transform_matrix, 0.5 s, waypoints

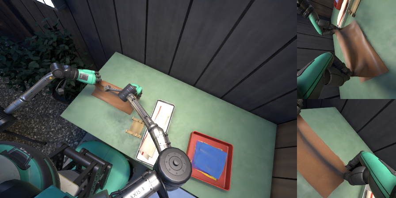R 522 -94 847, -13 -3 -99, 96 25 -13, 0, tips 14 42 124, 20 52 126, 3 48 126, -12 47 122, -27 49 110. L 521 150 847, 52 9 -85, -17 98 -1, 0, tips 11 -43 124, 23 -46 124, 4 -51 127, -13 -47 122, -28 -48 109. Base. Camera 238 -305 1560, 41 15 -90, 45 -89 5
right matrix: -0.257 0.958 -0.130 0.522 0.966 0.255 -0.035 -0.094 0.000 -0.134 -0.991 0.847; gripper: 0.000; thumb: 0.014 0.042 0.124; index: 0.020 0.052 0.126; middle: 0.003 0.048 0.126; ring: -0.012 0.047 0.122; little: -0.027 0.049 0.110
left matrix: -0.833 -0.173 0.525 0.521 -0.151 0.985 0.086 0.150 -0.532 -0.007 -0.847 0.847; gripper: 0.000; thumb: 0.011 -0.043 0.124; index: 0.023 -0.046 0.124; middle: 0.004 -0.051 0.127; ring: -0.013 -0.047 0.122; little: -0.028 -0.048 0.109
base: 0.000 0.000 0.000

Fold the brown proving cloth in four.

right matrix: -0.259 0.923 -0.285 0.552 0.966 0.246 -0.080 -0.096 -0.004 -0.296 -0.955 0.807; thumb: 0.018 0.064 0.115; index: 0.019 0.037 0.120; middle: 0.005 0.041 0.122
left matrix: -0.905 -0.241 0.350 0.551 -0.240 0.970 0.048 0.150 -0.351 -0.040 -0.936 0.807; gripper: 0.001; thumb: 0.017 -0.065 0.115; index: 0.019 -0.036 0.120; middle: 0.005 -0.041 0.122
